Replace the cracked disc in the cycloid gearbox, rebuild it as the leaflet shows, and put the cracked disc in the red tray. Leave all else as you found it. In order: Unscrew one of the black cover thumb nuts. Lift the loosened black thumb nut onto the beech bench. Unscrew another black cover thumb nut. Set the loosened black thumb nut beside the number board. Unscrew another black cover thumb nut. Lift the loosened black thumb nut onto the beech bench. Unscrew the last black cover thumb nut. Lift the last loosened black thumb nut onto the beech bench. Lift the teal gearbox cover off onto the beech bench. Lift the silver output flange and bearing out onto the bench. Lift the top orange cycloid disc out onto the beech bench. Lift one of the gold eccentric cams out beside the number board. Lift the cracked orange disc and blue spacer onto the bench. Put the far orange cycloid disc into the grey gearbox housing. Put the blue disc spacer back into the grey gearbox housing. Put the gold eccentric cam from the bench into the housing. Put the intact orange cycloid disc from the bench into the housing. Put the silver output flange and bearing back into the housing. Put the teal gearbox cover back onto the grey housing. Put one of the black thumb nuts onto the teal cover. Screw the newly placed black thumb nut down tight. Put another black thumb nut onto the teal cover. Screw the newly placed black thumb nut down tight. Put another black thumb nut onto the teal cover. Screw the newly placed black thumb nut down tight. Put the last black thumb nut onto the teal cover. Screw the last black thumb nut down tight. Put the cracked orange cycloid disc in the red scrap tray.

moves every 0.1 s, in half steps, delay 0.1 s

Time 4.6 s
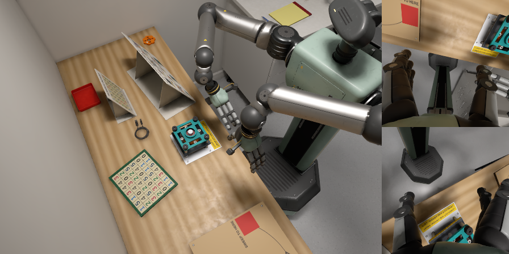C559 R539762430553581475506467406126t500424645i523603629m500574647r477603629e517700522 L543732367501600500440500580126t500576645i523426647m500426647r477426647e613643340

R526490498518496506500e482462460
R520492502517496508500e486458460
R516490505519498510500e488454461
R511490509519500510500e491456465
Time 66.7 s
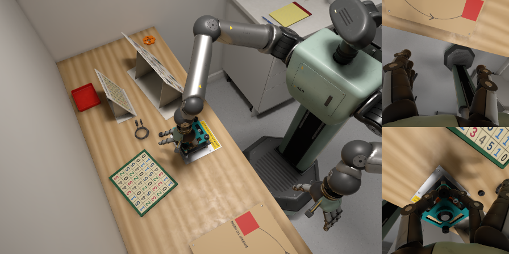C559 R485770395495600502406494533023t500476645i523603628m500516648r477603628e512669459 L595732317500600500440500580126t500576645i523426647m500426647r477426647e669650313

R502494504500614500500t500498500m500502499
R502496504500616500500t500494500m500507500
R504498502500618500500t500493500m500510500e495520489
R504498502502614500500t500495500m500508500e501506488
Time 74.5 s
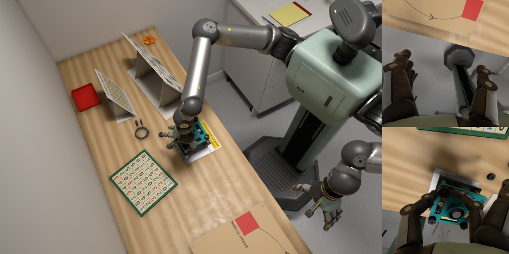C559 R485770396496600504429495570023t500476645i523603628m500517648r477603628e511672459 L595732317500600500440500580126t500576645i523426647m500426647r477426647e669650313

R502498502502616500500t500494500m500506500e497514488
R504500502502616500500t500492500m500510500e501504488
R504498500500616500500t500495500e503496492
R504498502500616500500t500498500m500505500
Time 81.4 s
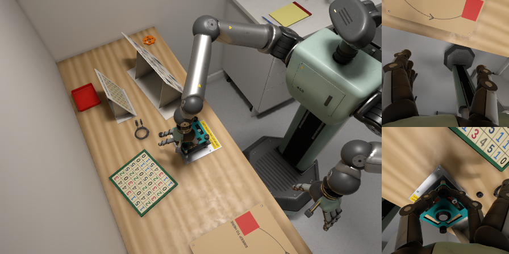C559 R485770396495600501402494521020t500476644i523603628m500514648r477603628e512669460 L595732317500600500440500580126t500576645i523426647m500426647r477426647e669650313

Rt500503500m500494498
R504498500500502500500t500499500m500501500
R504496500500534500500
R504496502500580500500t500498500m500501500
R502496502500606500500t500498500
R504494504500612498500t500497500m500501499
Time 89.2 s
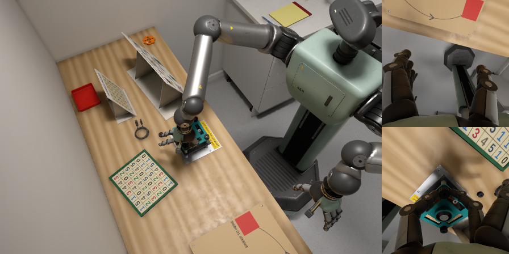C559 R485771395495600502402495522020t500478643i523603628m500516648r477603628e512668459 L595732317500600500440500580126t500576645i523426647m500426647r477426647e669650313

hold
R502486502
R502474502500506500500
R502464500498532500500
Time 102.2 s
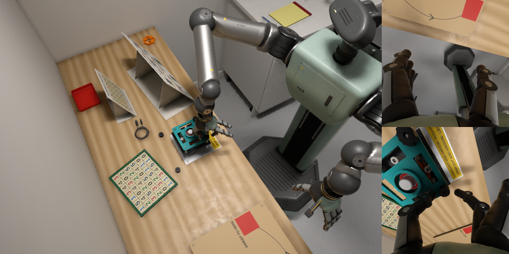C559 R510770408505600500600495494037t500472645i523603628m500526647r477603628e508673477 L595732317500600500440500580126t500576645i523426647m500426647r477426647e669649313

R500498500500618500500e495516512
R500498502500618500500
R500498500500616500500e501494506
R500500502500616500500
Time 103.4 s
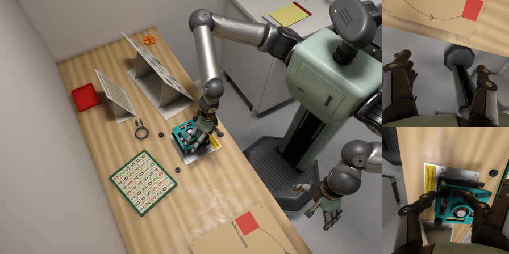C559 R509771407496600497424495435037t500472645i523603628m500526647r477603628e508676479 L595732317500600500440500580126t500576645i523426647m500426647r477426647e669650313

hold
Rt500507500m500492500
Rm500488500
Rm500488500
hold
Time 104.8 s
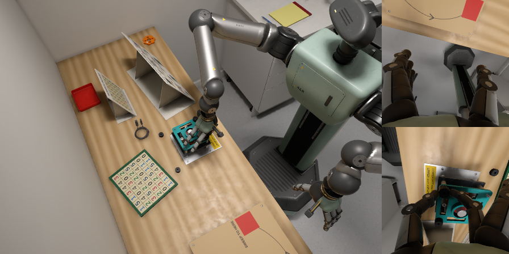C559 R509771407496600497424495435019t500478645i523603628m500515647r477603628e507676479 L595732317500600500440500580126t500576645i523426647m500426647r477426647e669650313

R502498500500452500500
R502498500498410500500
R504498500498388500500e504490504
R504498502500384500500
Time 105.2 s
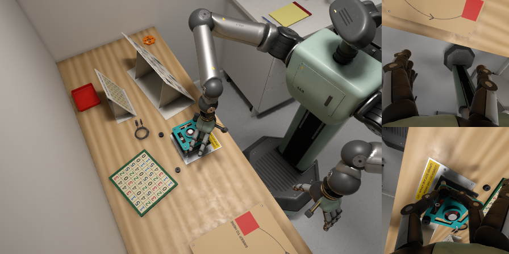C559 R509771407498600495460495409019t500478645i523603628m500515647r477603628e507676480 L595732317500600500440500580126t500576645i523426647m500426647r477426647e669650313

R504498502500382502500
R504498502500384500500e505486492
R504496502500382500500
R504496502500382500500e505480484
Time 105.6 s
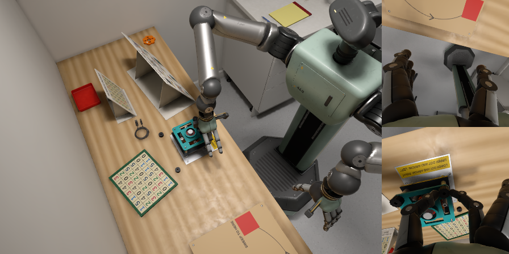C559 R510771407502600496544495410019t500478645i523603628m500515647r477603628e508673480 L595732317500600500440500580126t500576645i523426647m500426647r477426647e669650313

R504498504500382500500
R504498504500384500500e508480481
R504498504498384500500e504494482
R502498504498384500500
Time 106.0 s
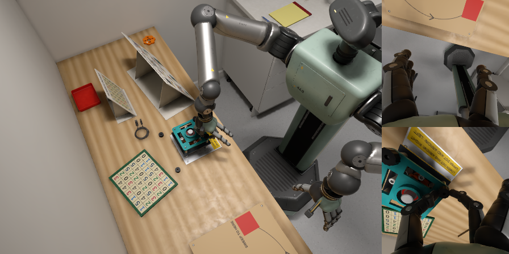C559 R510771407505600499597495477019t500478645i523603628m500515647r477603628e510669477 L595732317500600500440500580126t500576645i523426647m500426647r477426647e669650313

R502498504500386500500
R502498504500386502500
R500498504500384502500e499500486
R500498504498382502500
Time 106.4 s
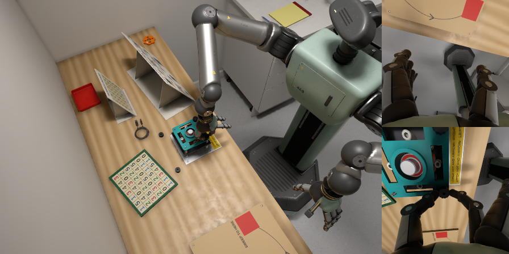C559 R510771408504600504581494558019t500478645i523603628m500515647r477603628e511667473 L595732317500600500440500580126t500576645i523426647m500426647r477426647e669650313

R500498504498382500500
R500498504500386500500e503496488
R500498502500384500500
R500498502500384500500
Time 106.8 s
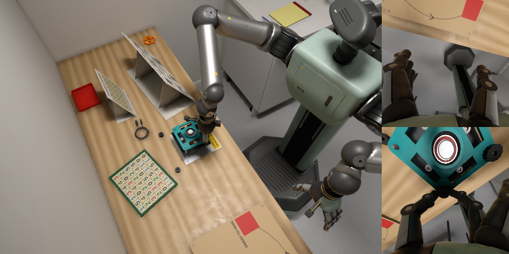C559 R510771408501600506507494600019t500478645i523603628m500515647r477603628e511666472 L595732317500600500440500580126t500576645i523426647m500426647r477426647e669650313

R500498502498384502500e500500500
R500498502498384502500
R500498500500382500500
R500498500500384500500e495510508
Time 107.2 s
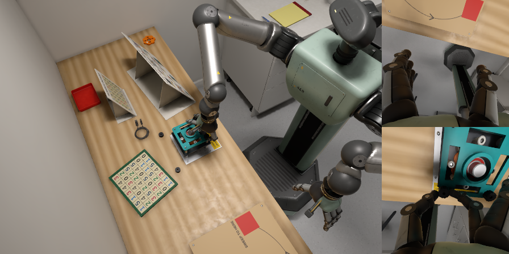C559 R509771408496600504428494569019t500478645i523603628m500515647r477603628e512665472 L595732317500600500440500580126t500576645i523426647m500426647r477426647e669650313

R500496500498384500500
R500498500498390500500
R502498500500432500500
R502496500500476500500
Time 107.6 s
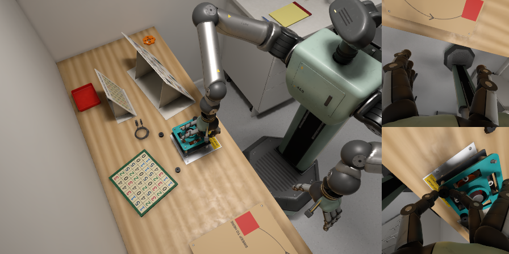C559 R509771408495600500400495496019t500478644i523603628m500515647r477603628e511666474 L595732317500600500440500580126t500576645i523426647m500426647r477426647e669650313

R502498500500496500500
hold
Rt500501500m500498500
Rt500501500m500499500
R502496502500508500500t500499500m500500499
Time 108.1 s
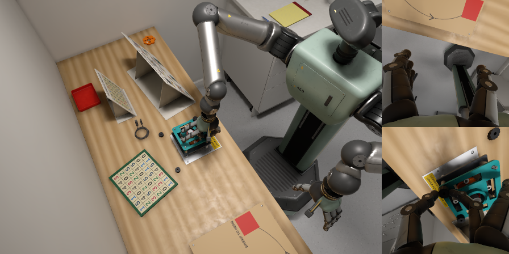C559 R509771408495600500400495492021t500477645i523603628m500516647r477603628e512665474 L595732317500600500440500580126t500576645i523426647m500426647r477426647e669650313

R502496502500548500500m500500499
R502496502500592500500
R502494504500614500500t500499500m500501500
R502494504500616500500t500497500m500502500
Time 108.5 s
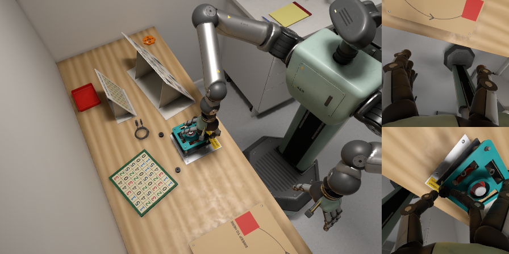C559 R509770408495600502407495536023t500476645i523603628m500517647r477603628e511667474 L595732317500600500440500580126t500576645i523426647m500426647r477426647e669650313

R502496502500618500500t500492500m500508500e495512491
R502498502500616500500t500494500m500509500
R502498502500618500500t500496500
R504498502500616500500t500499500e496512498
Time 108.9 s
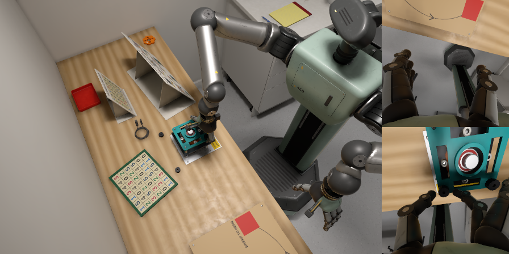C559 R510769408498600505469495595036t500471645i523603628m500524647r477603628e510670473 L595732317500600500440500580126t500576645i523426647m500426647r477426647e669649313

R504500502502616500500t500502500e500498496
R504498500500616500500e500500500
R502498500500618500500
R502498502500618500500
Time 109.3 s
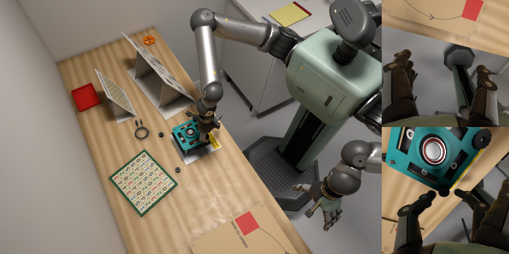C559 R510769408502600505552495585037t500472645i523603628m500526647r477603628e509671474 L595732317500600500440500580126t500576645i523426647m500426647r477426647e669650313

R502498502500616500500e499502508
R502500500500616498500e501496508
R502498498500616500500
R502498500500616500500
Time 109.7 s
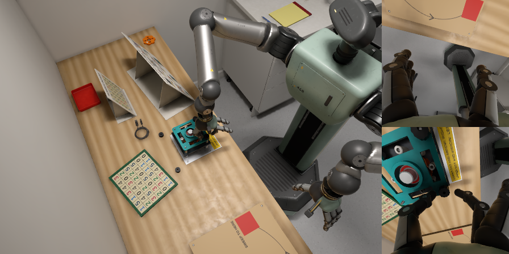C559 R510770408505600501599495515037t500472645i523603628m500526647r477603628e509673476 L595732317500600500440500580126t500576645i523426647m500426647r477426647e669650313

R502498500500618500500e495518516
R500500500500618500500e499502510
R500500500500618500500e501494506
R500498500500618500500
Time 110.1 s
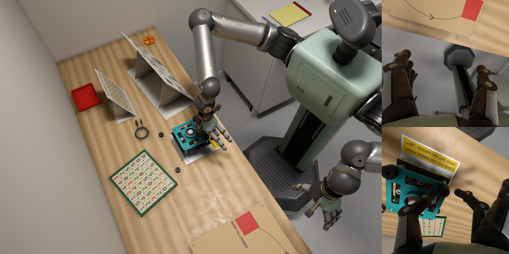C559 R510770407503600497575495434037t500472645i523603628m500526647r477603628e508676480 L595732317500600500440500580126t500576645i523426647m500426647r477426647e669650313

R500498502500616500500e498510504
R500498502500614498500
R500500502500614500500e503492494
R500502502500616500500
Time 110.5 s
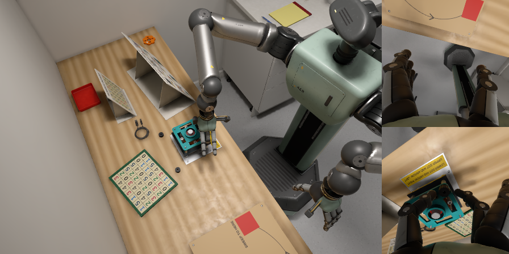C559 R510770407500600495497495400037t500472645i523603628m500526647r477603628e507677481 L595732317500600500440500580126t500576645i523426647m500426647r477426647e669650313

R500502500500616500500e499500490
R500504502500608500500
R500502502500568500500
R502500502500524500500
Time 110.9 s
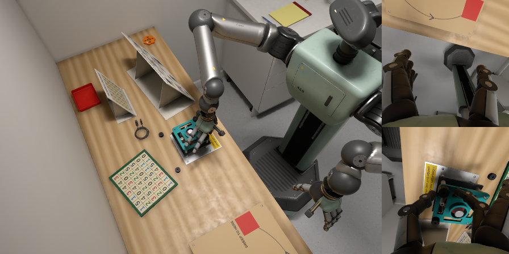C559 R509771407496600497426495433037t500472645i523603628m500526647r477603628e507676479 L595732317500600500440500580126t500576645i523426647m500426647r477426647e669650313

hold
hold
R502500502
hold
R502500502
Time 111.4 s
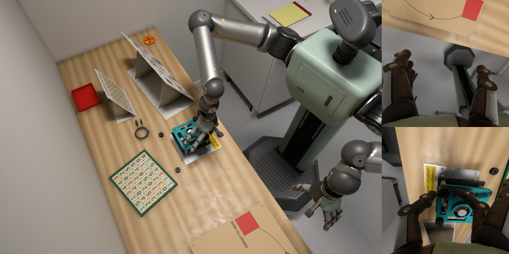C559 R509771407496600497423495436037t500472645i523603628m500526647r477603628e507677479 L595732317500600500440500580126t500576645i523426647m500426647r477426647e669650313

hold
hold
Rt500507500m500487500
hold
hold
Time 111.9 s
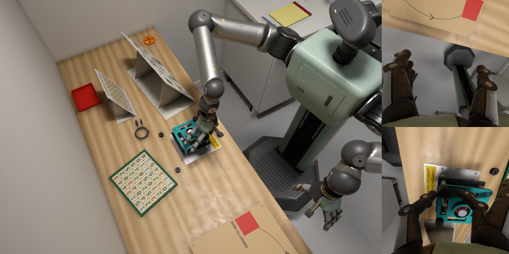C559 R509771407496600497423495436029t500475645i523603628m500522647r477603628e507677479 L595732317500600500440500580126t500576645i523426647m500426647r477426647e669650313

Rt500503500
Rt500504500m500493499
Rt500505499m500490497
Rt500507499m500487496
Rt500508498m500485494
Rt500509497m500484493
Rt500510497
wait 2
R504500500498452500500
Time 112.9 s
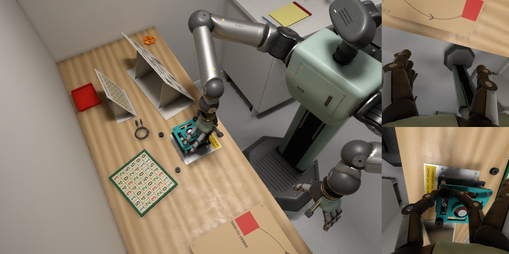C559 R509771407496600497423495436020t500478645i523603628m500515647r477603628e507677479 L595732317500600500440500580126t500576645i523426647m500426647r477426647e669650313

R504500498498404500500e504490504
R504498500500384500500
R504498500500384502500
R504500500500382500500e502490496
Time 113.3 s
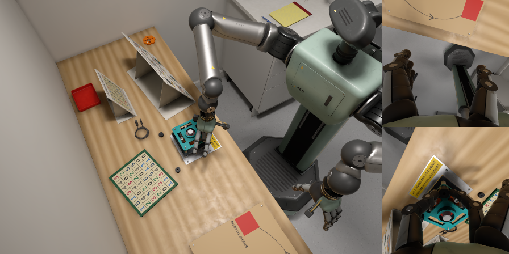C559 R510771407499600495480495402020t500478645i523603628m500515647r477603628e508675480 L595732317500600500440500580126t500576645i523426647m500426647r477426647e669650313

R506498503500384500500
R504498502500384500500e505484490
R504500502500384500500
R504498502498382500500e506482482
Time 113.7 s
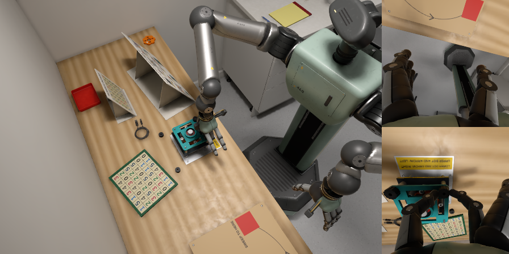C559 R510771407503600496562495421020t500478645i523603628m500515647r477603628e509673479 L595732317500600500440500580126t500576645i523426647m500426647r477426647e669650313

R504498504498382500500
R504500504500382500500t500502499m500497499
R504500504500382502500m500495498
R504498504500382500500t500504498m500493497e502496482
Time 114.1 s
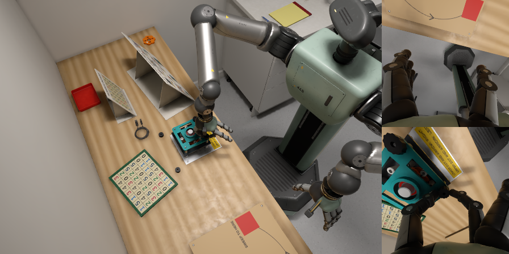C559 R510771407505600500600495497021t500477645i523603628m500515647r477603628e510669476 L595732317500600500440500580126t500576645i523426647m500426647r477426647e669649313

R502500504500384500500t500506498m500491497
R500500502500384500500t500508497m500489496
R500498502498384500500t500510497m500488496e503496486
R502498502498384500500
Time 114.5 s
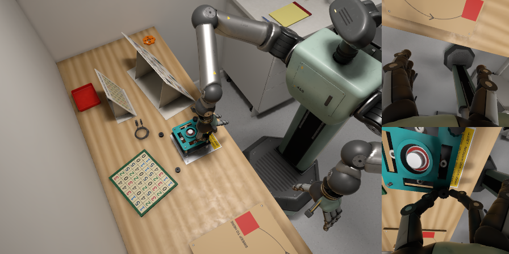C559 R510771408504600505566494575020t500477645i523603628m500515647r477603628e511667473 L595732317500600500440500580126t500576645i523426647m500426647r477426647e669649313

R502498502498384500500
R500498502500382502500e499502492
R500498502500384502500t500502500m500497499
R502500500500382500500t500503500m500495498
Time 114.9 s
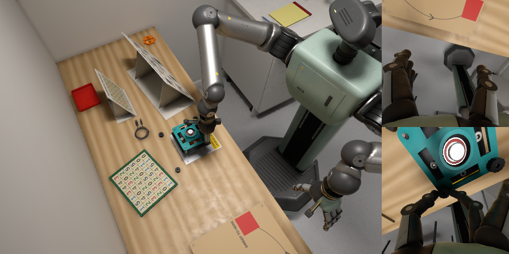C559 R510771408499600506486494599020t500478645i523603628m500515647r477603628e511666471 L595732317500600500440500580126t500576645i523426647m500426647r477426647e669650313

R502498500500382500500t500504500m500493498e498504502
R500498500498382500500t500506500m500491497
R500500500498382500500t500506499m500488496
R500498500498384500500t500507499m500485495e508484503
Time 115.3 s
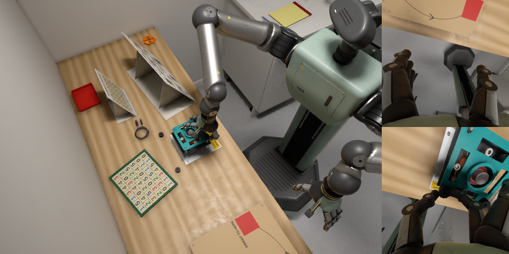C559 R509771408496600503415495553020t500478646i523603628m500516647r477603628e511666472 L595732317500600500440500580126t500576645i523426647m500426647r477426647e669650313

R500498498500390500500
R502498500500430502500
R502500500t500501498m500496499
R502500500t500502497m500494498
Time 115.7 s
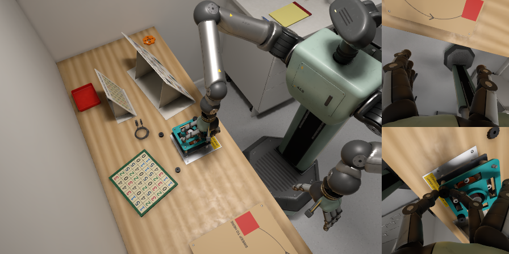C559 R509771408494600500400494492019t500478646i523603628m500515648r477603628e513663473 L595732317500600500440500580126t500576645i523426647m500426647r477426647e669650313

R502500500500500500500t500502496m500492497
Rt500504495m500490495
Rt500505496m500488494
Rt500505498m500490496
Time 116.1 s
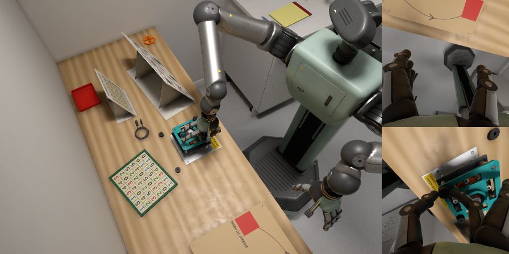C559 R509771408494600500401494492020t500477643i523603628m500515647r477603628e513663473 L595732317500600500440500580126t500576645i523426647m500426647r477426647e669650313

R504496500t500502501m500497500
R504496500500508500500t500500501m500501501
R504494502500548498500t500499501m500501501
R504494502500592498500m500501500
R502496504500616500500t500498500e495512491
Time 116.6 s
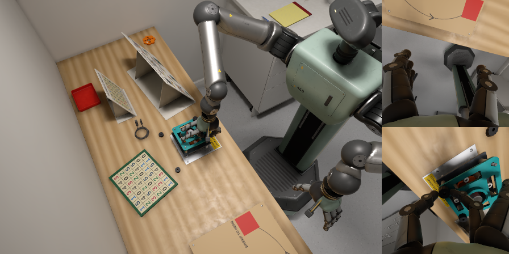C559 R509770408495600501400495506023t500477644i523603628m500517648r477603628e512664473 L595732317500600500440500580126t500576645i523426647m500426647r477426647e669650313

R502496504500618500500t500496500m500502499
R502494502500616500500t500493500m500507499
R504496502500616500500m500509499
R504498502500618500500t500496501e494514495
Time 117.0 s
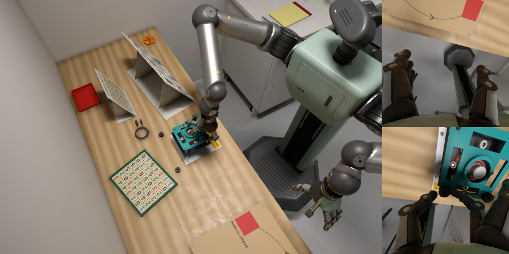C559 R510770408497600504439495579028t500473644i523603628m500519647r477603628e511667473 L595732317500600500440500580126t500576645i523426647m500426647r477426647e669650313

R502500502500616500500t500499501m500504500
R502498502502614500500t500501501m500501500
R504500502502616500500t500502500
R504500500500618500500t500502500e495512506
